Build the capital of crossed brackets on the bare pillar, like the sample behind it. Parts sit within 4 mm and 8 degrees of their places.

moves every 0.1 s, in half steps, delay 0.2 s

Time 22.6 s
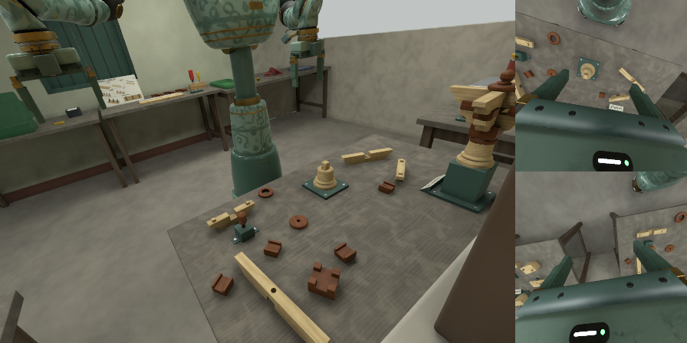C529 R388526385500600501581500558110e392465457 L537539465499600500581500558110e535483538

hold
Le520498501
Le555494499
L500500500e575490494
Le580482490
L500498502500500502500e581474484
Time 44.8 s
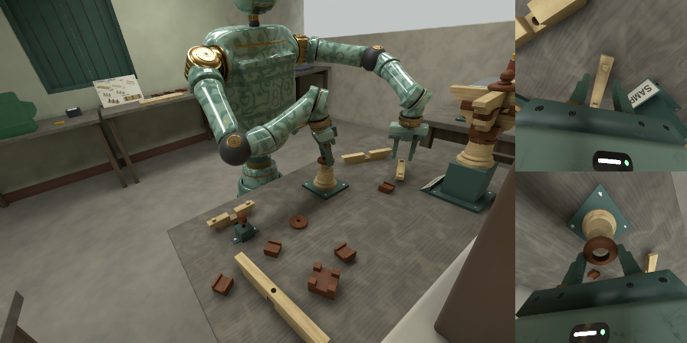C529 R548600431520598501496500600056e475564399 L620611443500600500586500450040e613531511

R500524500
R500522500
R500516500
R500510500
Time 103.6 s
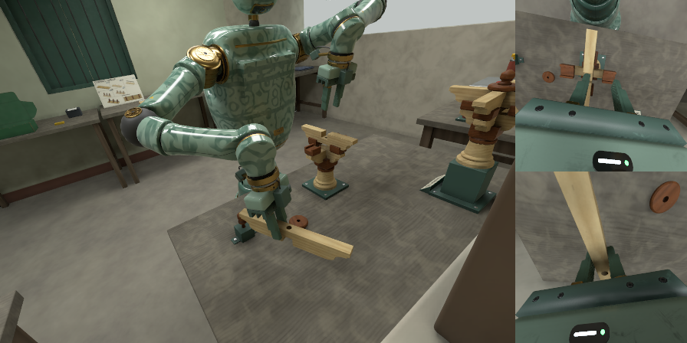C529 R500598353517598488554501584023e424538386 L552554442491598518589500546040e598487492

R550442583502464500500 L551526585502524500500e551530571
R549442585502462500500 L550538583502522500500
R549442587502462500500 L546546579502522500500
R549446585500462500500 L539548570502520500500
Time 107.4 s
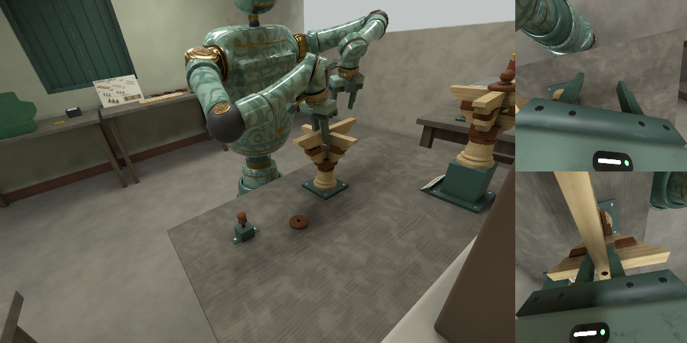C529 R542577428517598510446500584023e474542385 L573570478497598521599500513060e617501524

R500506502
R500504500
hold
hold
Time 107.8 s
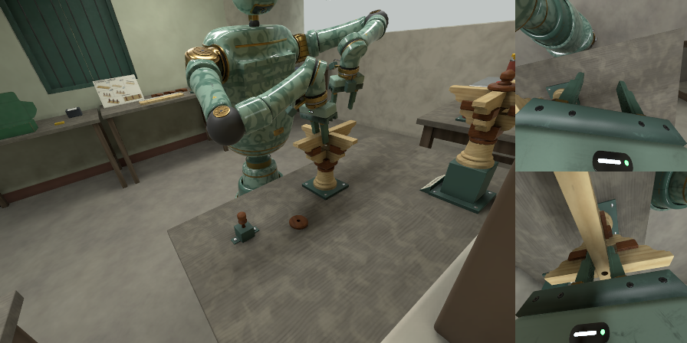C529 R542579428517598510446500584023e474543386 L573570478497598521599500513060e617501524

hold
R500500502500500500510
R500500502500500500508
hold
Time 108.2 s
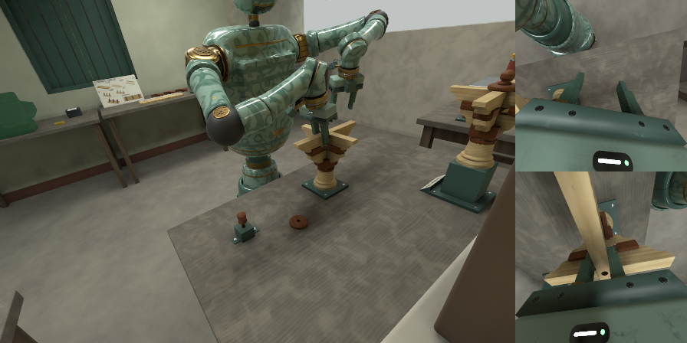C529 R542580428517598511446500584023e474543386 L573570478497598521599500513060e617501524

R498498500
R498488500
R498472500
R501446496
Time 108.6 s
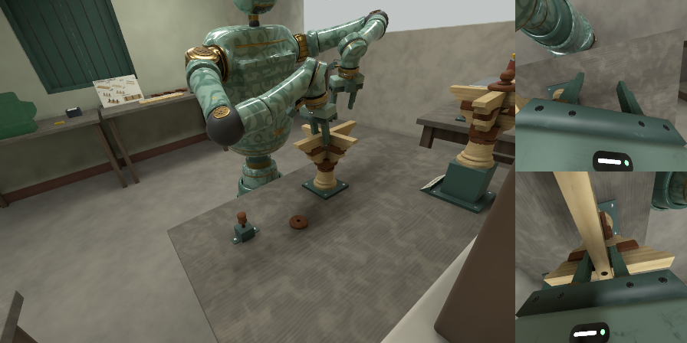C529 R542580428517598511446500584031e474543386 L573570478497598521599500513060e617501524

R501420490500502502500e514442486
R502418470497506504503
R506436440497514506500
R503470418497518508515
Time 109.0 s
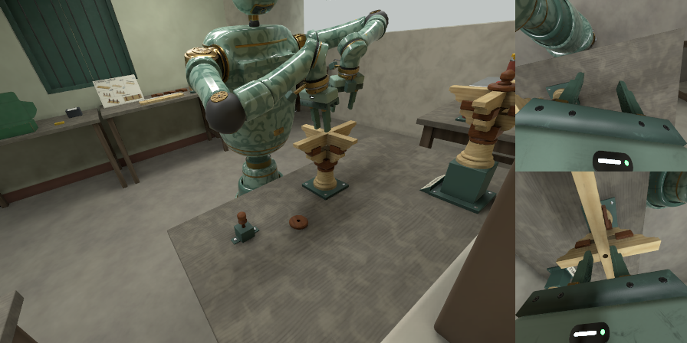C529 R543566427517598510447500585031e475535384 L573570478497598521599500513060e617501524

R494510408497522508500
R483542413495522507514
R472562424495522509500
R462572435497520510510e457542502
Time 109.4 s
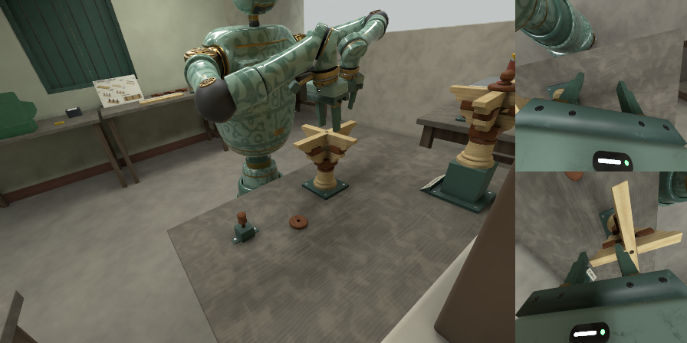C529 R543563409513599506460500591062e472527381 L573570478497598521599500513060e617501524

R457576446497518508500
R453580456497518506500
R450582463497516506500
R447582471497514506500
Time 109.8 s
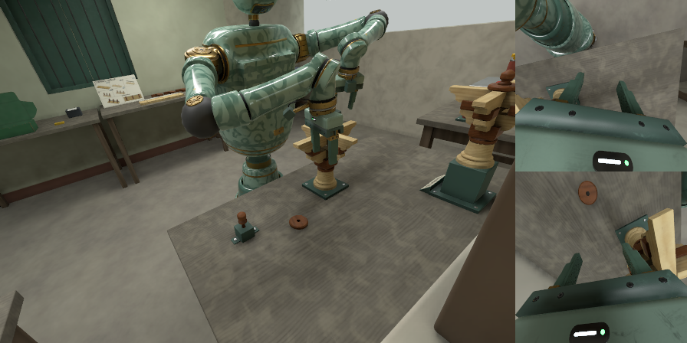C529 R534579395506600502473499596073e462535381 L573570478497598521599500513060e617501524

R447584477497514506500
R450586481499514506500
R453586486499512504500
R461582489499508504500
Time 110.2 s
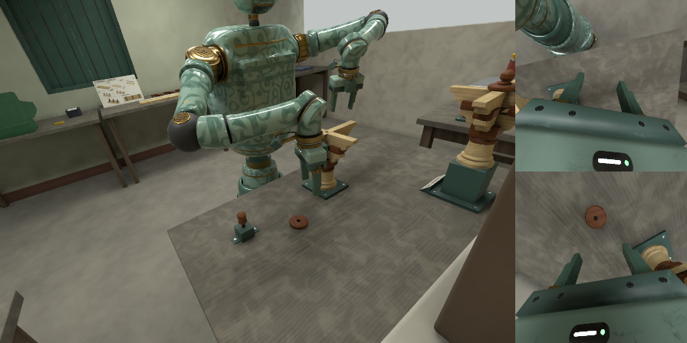C529 R523598388502600500484500599073e451543383 L573570478497598521599500513060e617501524

R471574494498504502500
R482558498498504500500
R492540499500502500500
R498522500
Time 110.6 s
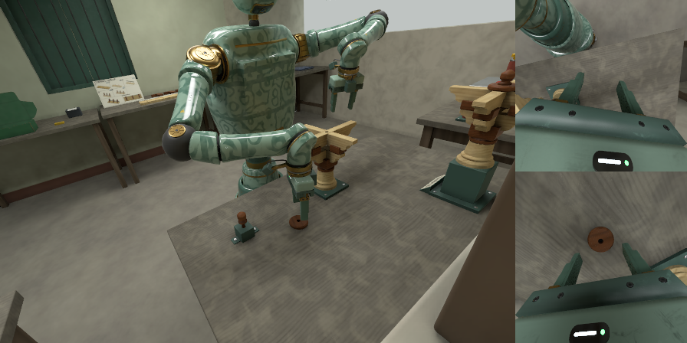C529 R515615386499600500490500599073e445551386 L573570478497598521599500513060e617501524

hold
hold
hold
hold
R500510500
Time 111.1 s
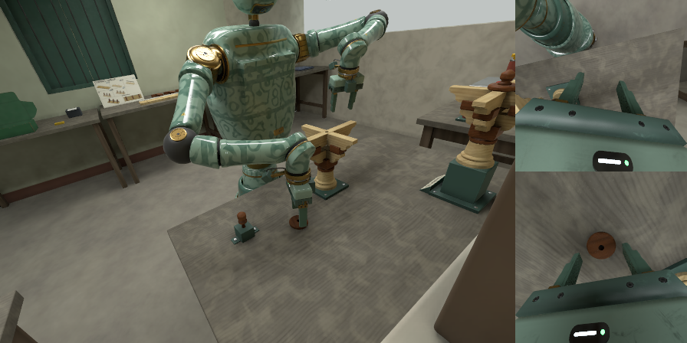C529 R515620386499600500490500600073e444553388 L573570478497598521599500513060e617501524

R500522502
R500528502
R500528502
R500520500
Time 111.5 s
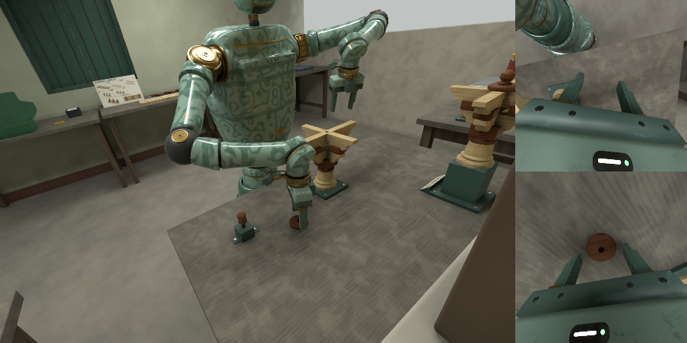C529 R515623386499600500490500600073e444554388 L573570478497598521599500513060e617501524

R500510500
R500504500
hold
hold
